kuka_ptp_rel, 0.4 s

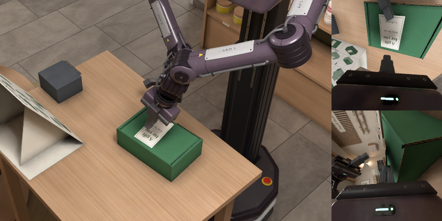R joints 6 32 -79 83 47 8 -50, 418 -30 100, 86 49 -15, -18 0 -98, 0. L joints 83 21 -112 85 -44 -5 153, 520 -5 169, 16 -31 -94, 1 95 -31, 0. Torso joints 922. Base. Camera 1365 726 1385, -55 -43 -72, -64 76 3

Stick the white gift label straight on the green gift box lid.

R: PTP_REL {A1 -0.06, A2 -0.33, A3 0.05, A4 -0.66, A5 0.02, A6 0.32, A7 0.19}
R: GRIP(0.5)
L: PTP_REL {A1 -0.01, A2 -0.02, A3 0.00, A4 -0.05, A5 -0.01, A6 0.03, A7 -0.01}
